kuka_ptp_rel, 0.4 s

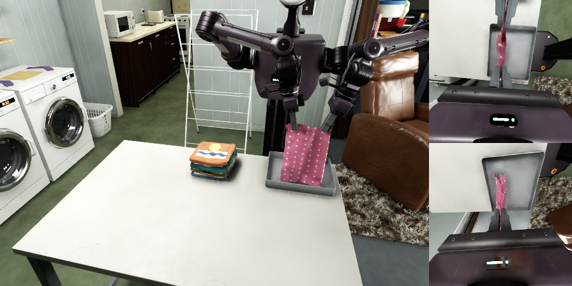R joints 125 18 -107 107 -58 25 95, 436 45 1045, 8 25 -97, -100 0 -8, 3. L joints 137 55 -123 122 -60 29 70, 434 150 1051, 8 -34 -94, -100 0 -8, 4. Torso joints 705. Base. Camera 1389 -27 1513, -84 -20 -51, -23 97 -1

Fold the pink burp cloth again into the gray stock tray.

R: PTP_REL {A1 -1.32, A2 1.01, A3 1.41, A4 6.07, A5 0.19, A6 -3.84, A7 4.43}
R: GRIP(3.3)
L: PTP_REL {A1 -0.27, A2 4.29, A3 0.11, A4 6.84, A5 -0.12, A6 -3.72, A7 2.13}
L: GRIP(3.9)
